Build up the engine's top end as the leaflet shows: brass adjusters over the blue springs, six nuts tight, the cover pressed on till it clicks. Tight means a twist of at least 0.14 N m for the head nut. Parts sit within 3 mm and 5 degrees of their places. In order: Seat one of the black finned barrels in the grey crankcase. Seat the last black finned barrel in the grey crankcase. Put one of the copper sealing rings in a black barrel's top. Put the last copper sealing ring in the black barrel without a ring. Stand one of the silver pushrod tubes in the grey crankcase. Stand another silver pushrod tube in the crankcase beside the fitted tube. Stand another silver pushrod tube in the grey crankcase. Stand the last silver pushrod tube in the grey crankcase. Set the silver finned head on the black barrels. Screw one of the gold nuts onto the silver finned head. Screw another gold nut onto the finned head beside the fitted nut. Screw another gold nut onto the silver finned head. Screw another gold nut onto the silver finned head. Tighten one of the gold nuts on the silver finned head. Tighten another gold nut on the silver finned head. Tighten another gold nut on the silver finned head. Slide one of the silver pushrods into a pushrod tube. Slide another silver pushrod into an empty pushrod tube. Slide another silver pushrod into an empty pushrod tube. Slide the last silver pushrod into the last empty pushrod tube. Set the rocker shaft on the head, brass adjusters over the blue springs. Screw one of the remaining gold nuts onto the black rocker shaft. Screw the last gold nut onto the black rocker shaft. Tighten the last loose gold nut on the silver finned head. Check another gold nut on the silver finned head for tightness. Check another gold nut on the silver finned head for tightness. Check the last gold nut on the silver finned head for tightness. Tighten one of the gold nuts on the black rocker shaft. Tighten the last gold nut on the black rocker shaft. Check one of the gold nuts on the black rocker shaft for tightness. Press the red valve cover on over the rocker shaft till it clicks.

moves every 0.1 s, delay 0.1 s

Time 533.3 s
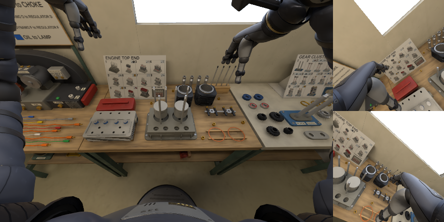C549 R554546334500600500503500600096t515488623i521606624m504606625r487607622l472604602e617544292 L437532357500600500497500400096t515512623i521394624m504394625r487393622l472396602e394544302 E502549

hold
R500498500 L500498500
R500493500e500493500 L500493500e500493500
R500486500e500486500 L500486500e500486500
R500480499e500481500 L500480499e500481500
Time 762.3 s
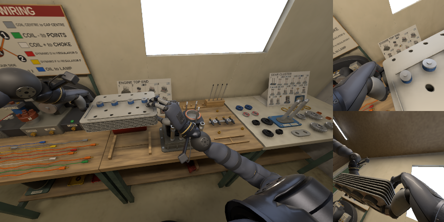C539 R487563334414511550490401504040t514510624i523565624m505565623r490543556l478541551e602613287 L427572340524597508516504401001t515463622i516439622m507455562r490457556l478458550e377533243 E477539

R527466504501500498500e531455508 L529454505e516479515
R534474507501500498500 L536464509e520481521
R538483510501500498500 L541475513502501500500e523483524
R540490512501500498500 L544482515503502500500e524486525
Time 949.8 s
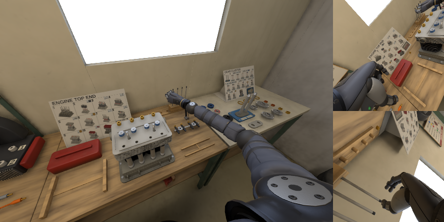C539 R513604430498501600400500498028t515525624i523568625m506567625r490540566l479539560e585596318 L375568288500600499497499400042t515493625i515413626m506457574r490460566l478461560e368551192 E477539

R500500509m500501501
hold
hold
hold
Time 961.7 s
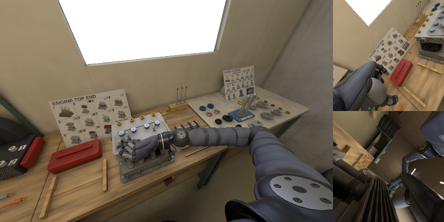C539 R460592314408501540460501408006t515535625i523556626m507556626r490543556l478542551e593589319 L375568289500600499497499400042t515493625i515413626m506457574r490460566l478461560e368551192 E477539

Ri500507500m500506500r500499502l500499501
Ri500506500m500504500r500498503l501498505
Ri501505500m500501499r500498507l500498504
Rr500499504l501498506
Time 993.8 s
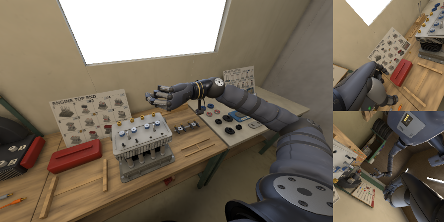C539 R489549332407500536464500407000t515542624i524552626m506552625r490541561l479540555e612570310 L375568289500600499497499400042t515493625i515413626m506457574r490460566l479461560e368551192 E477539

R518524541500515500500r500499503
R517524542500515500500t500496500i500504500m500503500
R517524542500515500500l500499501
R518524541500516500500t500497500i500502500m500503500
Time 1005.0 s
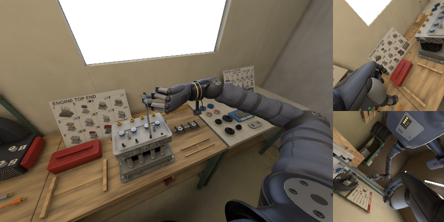C539 R486548326404497529471503404002t515536624i524554625m506553626r490543556l478542551e611564312 L375568289500600499497499400042t515493625i515413626m506457574r490460566l479461560e368551192 E477539

R500514500
R500516500
R500520500
R500525500
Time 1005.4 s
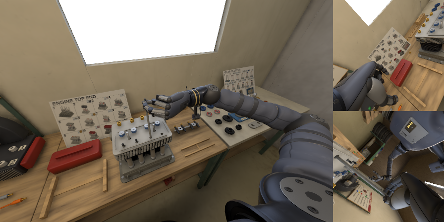C539 R486553326404496529471503404002t515536624i524554625m506553626r490543556l478542551e612566311 L375568289500600499497499400042t515493625i515413626m506457574r490460566l479461560e368551192 E477539

R500530500t500515495i499494498m500493496
R500534500499501499500
R500537499498502499500
R500538499498502499500
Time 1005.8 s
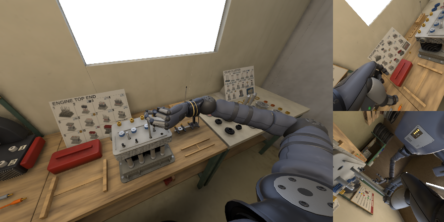C539 R486567326404497529471502404002t515536624i524554625m507553626r490543556l478542551e612570309 L375568288500600499497499400042t515493625i515413626m506457574r490460566l479461560e368551192 E477539

R501537499498502498500
R501535500
R500529500499501499500
R500522500
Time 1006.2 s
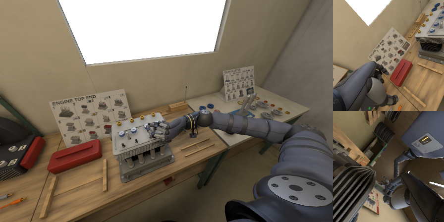C539 R486583326405499532468501405002t515536624i524554625m507554625r490543556l478542551e613575307 L375568289500600499497499400042t515493625i515413626m506457574r490460566l479461560e368551192 E477539

R500518500
R500516500
R499510501
hold
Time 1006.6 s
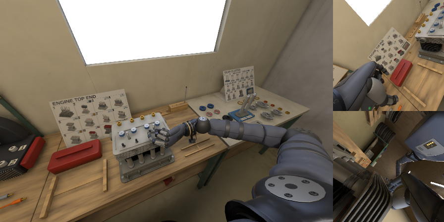C539 R486592325405499532468500405002t515537624i524555625m507554626r490543556l478542551e612579306 L375568289500600499497499400042t515493625i515413626m506457574r490460566l479461560e368552192 E477539

hold
hold
Rt501511497i499495498m499494498
Rt500504499i499498499m500498499
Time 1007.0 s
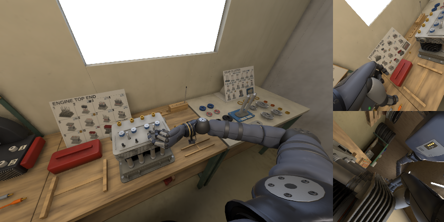C539 R486592326405500532468500405002t515537624i524555625m507554626r490543556l478542551e612579307 L375568289500600499497499400042t515493625i515413626m506457574r490460566l479461560e368552192 E477539

Rt500499500i500501500m500501500
Rt500498500i500502500m500502500
Rt500497500i500503500m500503500
Rt500496500i500505500m500504500
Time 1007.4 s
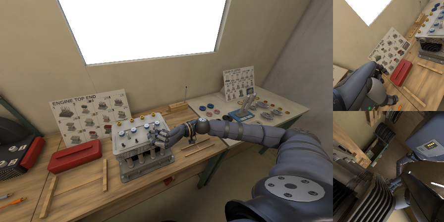C539 R486592326405500532468500405007t515534624i524556625m507556626r490543556l478542551e612579307 L375568289500600499497499400042t515493625i515413626m506457574r490460566l479461560e368552192 E477539

Rt500495499i500507500m500506499r500498503l500499501
Rt500495499i500507500r500497504l500498505
Rt501496500r500500505l500499504
Ri500503500m499501500r500500503
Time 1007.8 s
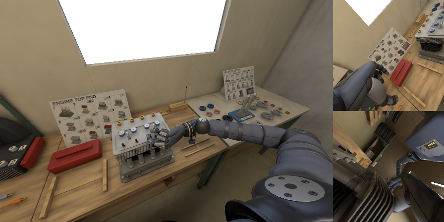C539 R486592326405500532468500405018t514529624i523563625m507562625r490541559l478540554e612579307 L375568289500600499497499400042t515493625i515413626m506457574r490460566l479461560e368552192 E477539

Rt501502500i500501500m499499500r500499506l501499505
Rt501509499i500497500m499496499r500499503l501499503
Rt501514497i499494499m500494498r500500499l501500499
Rt501512497i499493499m500495498
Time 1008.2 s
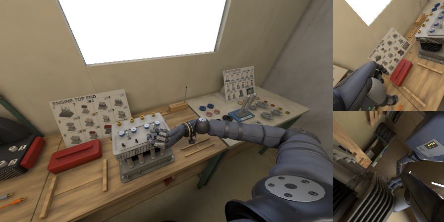C539 R486592326405500532468500405012t515534623i523563625m506560624r490540564l479539558e612579307 L375568289500600499497499400042t515493625i515413626m506457574r490460566l479461560e368552192 E477539

Ri500495499
Rt500500499i500499499m500501500r500500501l501500500
Rt500492502i501504501m500507502r500500502l500500502
Rt500488503i501507501m500510502l500499502
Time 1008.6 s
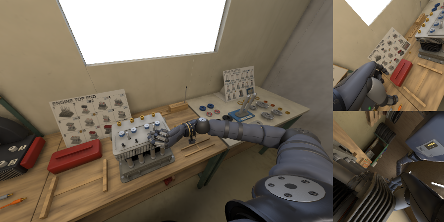C539 R486592326405500532468500405004t515539621i523560624m506557623r490540563l479539556e612579307 L375568289500600499497499400042t515493625i515413626m506457574r490460566l479461560e368551192 E477539

Rt500488503i501507501r500500502l500500502
Rt500491501i500506500r500500502l500500502
Rt500494500r500500502
Rt500496500
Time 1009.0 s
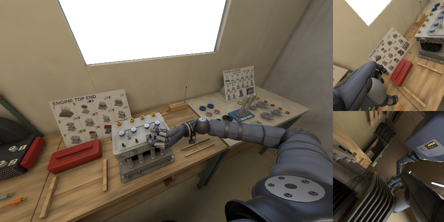C539 R486592326405500532468500405025t515526624i524567625m506566625r490540565l479539559e612579307 L375568289500600499497499400042t515493625i515413626m506457574r490460566l479461560e368552192 E477539

hold
Rt501501500i500501500
Rt501508499i500498500m500498500r500500499l500500499
Rt501514497i500495499m500495498r500500497l501500497
Rt501514497i499494499m500494498
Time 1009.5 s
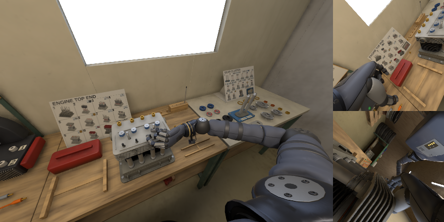C539 R486592326405500533467500405022t515529624i523568625m506565625r490540565l479539559e612579307 L375568289500600499497499400042t515493625i515413626m506457574r490460566l479461560e368552192 E477539

Rt501508498m500497499r500500497l501501497
Rt500499500i500499500m500501500r500500497
Rt500495501m500503501r500500497l500500498
R500498500t500493502i501502501m500503501r500500497l500500498
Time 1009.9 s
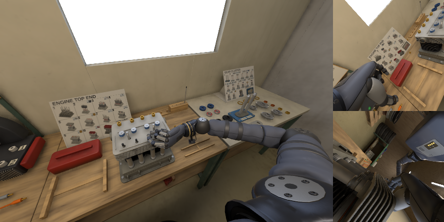C539 R486592326405500532468500405010t515537622i523563624m506562623r490540561l479540555e612579307 L375568289500600499497499400042t515493625i515413626m506457574r490460566l479461560e368551192 E477539

R500489500t500494502m500503501r500501498l500501499
R501478503r499501500
R507471513500505500500t500495501i500502500m500503501r500500504l500499503
R512472523500509500500m500502501l500499503
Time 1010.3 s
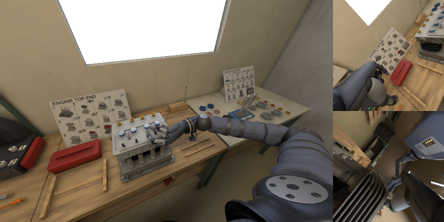C539 R486586327406500533467500406019t515531624i524565625m506565625r490541560l479541554e612577307 L375568288500600499497499400042t515493625i515413626m506457574r490460566l479461560e368551192 E477539

R510483518500507501500
R504495508500503501500r500500502l500500502
hold
Rr500500502l500500502
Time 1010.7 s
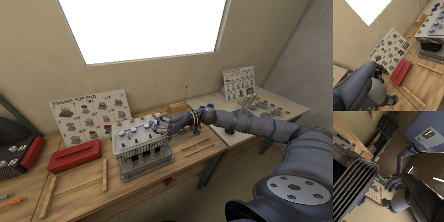C539 R490580333409500541459500409024t515527624i524566625m506567625r490540564l478540558e615572305 L375568289500600499497499400042t515493625i515413626m506457574r490460566l479461560e368551192 E477539

hold
R502498503500501500500t500498500i500502500m500501500
R507494514500505500500
R513489526500509500500t500499500i500501500
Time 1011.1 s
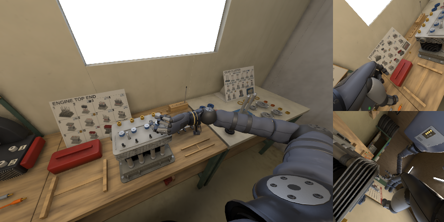C539 R490580335409500542458500409026t515526624i524567625m506568625r490540565l478540559e615572305 L375568289500600499497499400042t515493625i515413626m506457574r490460566l479461560e368551192 E477539

R518484536500512500500
R521481542500514500500
R522481545500515500500
R522484545500515500500
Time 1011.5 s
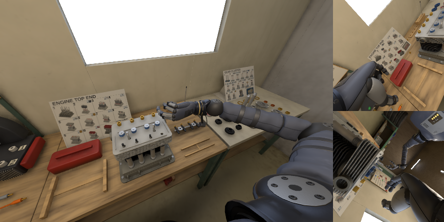C539 R498573351419500558442500419027t515526624i524568625m506568625r490540565l478540559e618568303 L375568289500600499497499400042t515493625i515413626m506457574r490460566l479461560e368551192 E477539

R522487546500515500500
R522490547500516500500
R522493547500516500500
R522496547501516500500
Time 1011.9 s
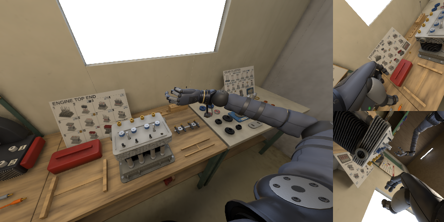C539 R509567372434500575425500434027t515526624i524568625m506568625r490540565l478540559e619565302 L375568289500600499497499400042t515493625i515413626m506457574r490460566l479461560e368551192 E477539

R522498548500516500500
R522501548500516500500
R522504548500516500500
R521509547500516500500
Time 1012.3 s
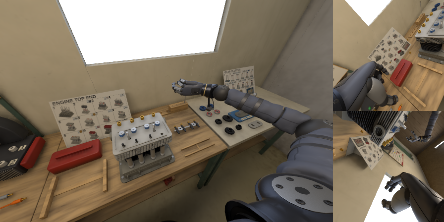C539 R519567394453500588412500453027t515526624i524568625m506568625r490540565l478540559e617566305 L375568289500600499497499400042t515493625i515413626m506457574r490460566l479461560e368551192 E477539

R521516545500515500500
R519524542500514500500
R517532539500514500500
R516537536500513500500
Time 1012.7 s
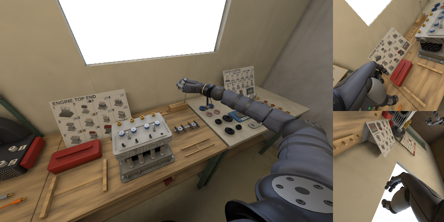C539 R528575413473500596404500473027t515526624i524568625m506568625r490540565l478540559e612571309 L375568289500600499497499400042t515493625i515413626m506457574r490460566l479461560e368551192 E477539

R515539534500512500500
R515540533501512500500
R514541533501512499500
R514540532500512500500
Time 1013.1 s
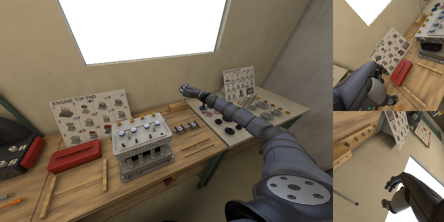C539 R536592429491500600400500491027t515526624i524568625m506568625r490540565l478540559e603584313 L375568288500600499497499400042t515493625i515413626m506457574r490460566l479461560e368551192 E477539

R512533531500510500500
R509525528500507500500
R505513524500504500500
R502504519
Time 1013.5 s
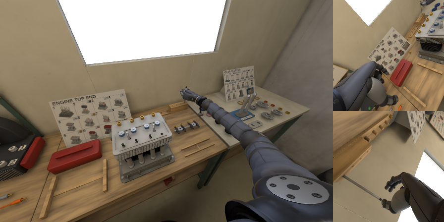C539 R541605442504500600400500504027t515526624i524568625m506568625r490540565l478540559e590594317 L375568288500600499497499400042t515493625i515413626m506457574r490460566l479461560e368551192 E477539

R500500511
hold
hold
hold
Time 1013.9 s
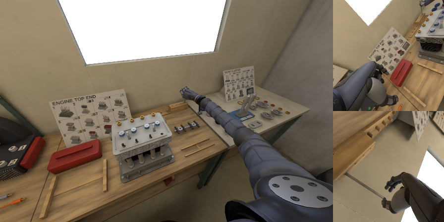C539 R541605446504500600400500504027t515526624i524568625m506568625r490540565l478540559e584594321 L375568288500600499497499400042t515493625i515413626m506457574r490460566l479461560e368551192 E477539

hold
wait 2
R501500505
R501500511
R500500514
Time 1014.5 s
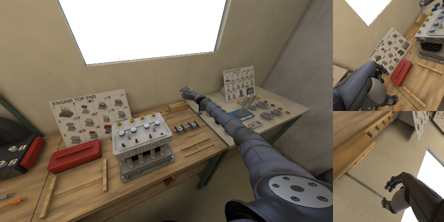C539 R541606446504500600400500504027t515526624i524568625m506568625r490540565l478540559e583593322 L375568289500600499497499400042t515493625i515413626m506457574r490460566l479461560e368551192 E477539

R500500514
R501500513
R501500512
R500500507
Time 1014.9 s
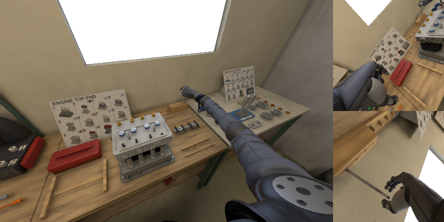C539 R542606452504500600400500504027t515526624i524568625m506568625r490540565l478540559e575590326 L375568288500600499497499400042t515493625i515413626m506457574r490460566l479461560e368551192 E477539

hold
hold
Rt500504500i500497500m500496500
Rt500505500i500496500m500495500
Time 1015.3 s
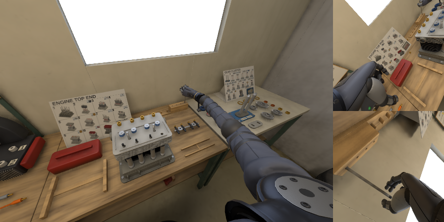C539 R542606454504500600400500504027t515526624i524568625m506568625r490540565l478540559e572589328 L375568288500600499497499400042t515493625i515413626m506457574r490460566l479461560e368551192 E477539

Rt500505500i500496500m500495500
Rt500504500i500496500m500495500
Rt500504500i500496500m500495500
Rt500504500i500496500m500495500
